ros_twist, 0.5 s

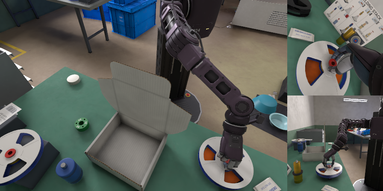R 686 -170 64, 2 1 -100, 89 -46 1, 24, tips 13 19 105, 20 55 106, 5 56 105, -8 35 51, -18 34 46. Base. Camera 801 -493 617, -64 17 -74, 27 96 -1

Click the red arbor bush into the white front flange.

twist: {linear: {x: 0.000, y: 0.000, z: 0.000}, angular: {x: 0.00, y: 0.00, z: 0.00}}
gripper: {position: 0.038}
thumb: {thumb_x: 0.000, thumb_y: -0.020, thumb_z: 0.001}
index: {index_x: 0.000, index_y: 0.022, index_z: 0.001}
middle: {middle_x: 0.000, middle_y: 0.016, middle_z: 0.001}
ring: {ring_x: 0.000, ring_y: 0.000, ring_z: 0.004}
little: {little_x: 0.000, little_y: 0.000, little_z: 0.002}
cmd_vel: {linear: {x: 0.000, y: 0.000}, angular: {z: 0.000}}
